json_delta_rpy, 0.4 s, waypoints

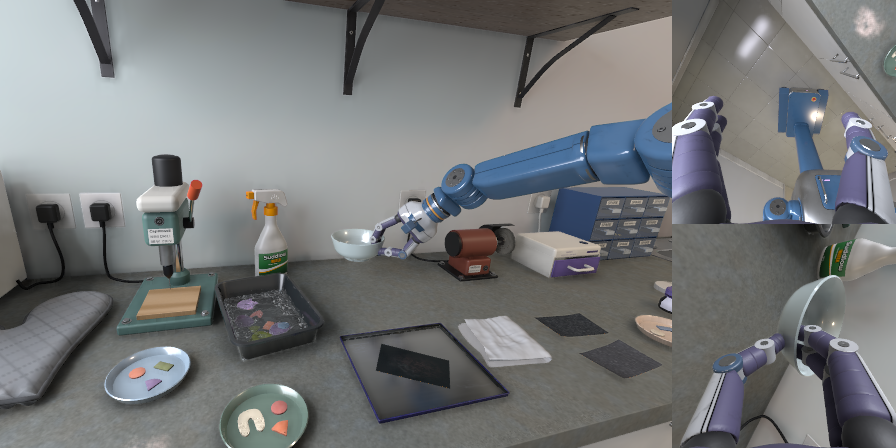R 678 -586 104, 70 7 -71, 71 7 70, 0, tips 0 -6 143, 12 10 146, -12 9 146. L 547 225 310, 0 0 -100, 0 -100 0, 126, tips 0 75 145, 12 -74 147, -12 -74 147. Camera 364 84 380, 53 -80 -29, -82 -56 5

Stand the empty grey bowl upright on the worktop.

{"right": {"position": {"x": -10.5, "y": -87.1, "z": -29.6}, "rotation": {"roll": -0.2, "pitch": 0.1, "yaw": -10.5}, "thumb": {"thumb_x": 0.0, "thumb_y": 28.2, "thumb_z": -18.6}, "index": {"index_x": 0.0, "index_y": -22.8, "index_z": -11.8}, "middle": {"middle_x": 0.0, "middle_y": -19.2, "middle_z": -9.9}}, "left": {"position": {"x": 0.2, "y": 0.2, "z": 0.8}, "rotation": {"roll": 0.0, "pitch": -0.1, "yaw": 0.0}}}
